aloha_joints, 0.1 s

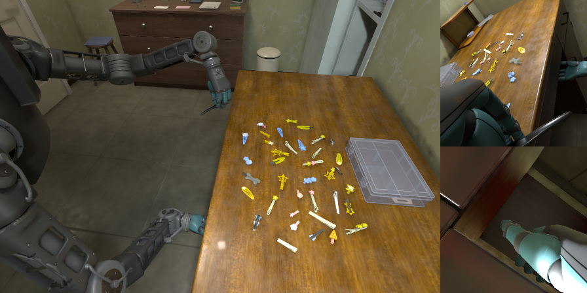R joints 12 26 -63 73 -73 -90 -57, 472 -292 635, 58 -41 70, 57 -40 -71, 0, tips 65 95 80, 23 81 105, 4 85 111, -13 79 105. L joints 61 17 -43 70 77 -87 -50, 617 59 851, 1 1 -100, -7 100 0, 7, tips 16 -33 124, 22 -55 126, 5 -56 126, -12 -50 122. Torso joints 208. Base. Camera 297 -628 1355, 31 65 -69, 90 -44 -2
[1.056, 0.301, -0.744, 1.213, 1.338, -1.510, -0.865, 0.07, 0.016, -0.033, 0.124, 0.022, -0.055, 0.126, 0.005, -0.056, 0.126, -0.012, -0.050, 0.122, 0.203, 0.446, -1.108, 1.272, -1.274, -1.568, -0.997, 0.00, 0.065, 0.095, 0.080, 0.023, 0.081, 0.105, 0.004, 0.085, 0.111, -0.013, 0.079, 0.105, 0.208, 0.000, 0.000, 0.000]

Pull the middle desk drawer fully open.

[1.055, 0.315, -0.739, 1.213, 1.396, -1.582, -0.990, 0.00, 0.015, -0.047, 0.120, 0.021, -0.045, 0.122, 0.005, -0.053, 0.125, -0.012, -0.048, 0.121, 0.184, 0.467, -1.108, 1.349, -1.281, -1.593, -1.041, 0.00, 0.065, 0.095, 0.080, 0.023, 0.081, 0.105, 0.004, 0.085, 0.111, -0.013, 0.079, 0.105, 0.208, 0.000, 0.000, 0.000]
